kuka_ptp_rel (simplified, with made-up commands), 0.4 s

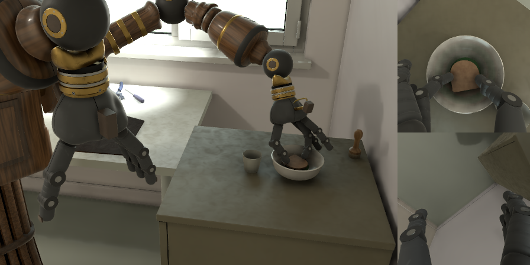R joints 113 -21 4 9 -115 -67, 665 16 258, 0 0 -100, 0 100 0, 126, tips 0 -75 145, 23 74 147, 0 74 147, -23 74 147. L joints -27 120 80 -40 45 -127, 597 598 49, 45 -13 -89, -31 -95 -2, 37, tips 0 29 145, 23 -90 139, 0 -26 147, -23 -90 139. Torso joints 637. Camera 1117 -207 598, -66 60 -46, 67 74 0

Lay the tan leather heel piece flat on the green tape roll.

R: PTP_REL {A1 1.18, A2 -0.09, A3 -1.99, A4 0.36, A5 0.96, A6 -0.04}
L: PTP_REL {A1 0.49, A2 -0.37, A3 0.28, A4 -0.68, A5 0.13, A6 0.39}
L: GRIP(22.7)
L: SET_index({index_x 0.0, index_y -1.7, index_z -1.3})
L: SET_ring({ring_x 0.0, ring_y -1.7, ring_z -1.3})
